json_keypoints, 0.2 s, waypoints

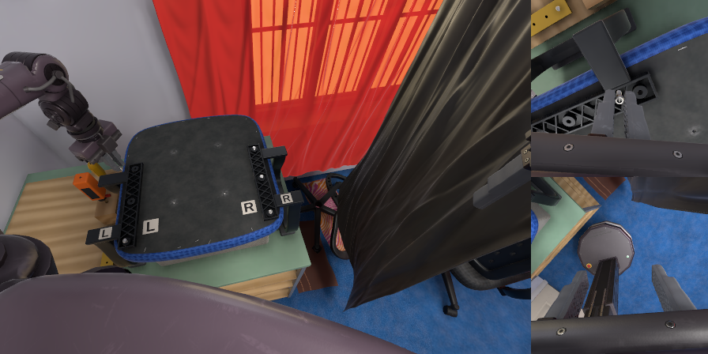R 322 -217 607, 1 0 -100, -17 -99 0, 69. L 404 556 298, 0 -6 -100, 100 -3 0, 10. Base. Head 17 55. Camera 123 24 846, 55 17 -82, 29 -96 0
{"right": {"points": [321.8, -217.2, 727.2, 329.9, -172.7, 607.4, 315.0, -261.0, 607.0]}, "left": {"points": [404.4, 562.9, 417.5, 419.0, 555.9, 297.6, 389.3, 556.7, 297.6]}, "base": [0.0, 0.0, 0.000], "head": [0.296, 0.960]}

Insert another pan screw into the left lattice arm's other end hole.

{"right": {"points": [322.1, -217.1, 727.2, 329.3, -173.1, 607.2, 314.6, -261.4, 607.3]}, "left": {"points": [434.8, 553.1, 415.4, 447.2, 545.0, 295.5, 420.6, 547.6, 295.6]}, "base": [-0.1, 0.1, 0.000], "head": [0.292, 0.955]}
